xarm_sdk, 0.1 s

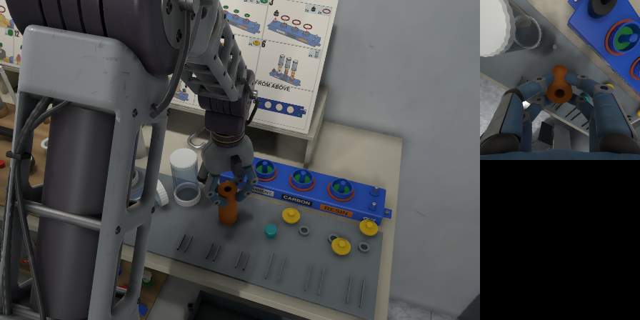R 798 21 96, 0 0 -100, 65 -76 0, 14, tips 19 -15 146, 18 14 146, -18 16 146, -18 -16 146. Camera 287 -162 748, 66 21 -72, 32 -95 2
arm.set_servo_cartesian([798.3, 21.2, 95.9, 179.8, 0.1, 40.3])
arm.set_gripper_position(93)
arm.move_thumb(19.0, -15.3, 145.5)
arm.move_index(18.4, 14.5, 145.5)
arm.move_middle(-18.4, 15.7, 145.6)
arm.move_ring(-18.4, -16.2, 145.6)

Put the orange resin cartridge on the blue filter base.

arm.set_servo_cartesian([801.6, 15.9, 100.9, 179.8, 0.1, 40.3])
arm.set_gripper_position(0)
arm.move_thumb(18.6, -4.3, 140.9)
arm.move_index(18.4, -1.1, 138.9)
arm.move_middle(-18.4, -0.6, 139.0)
arm.move_ring(-18.4, -1.4, 139.2)
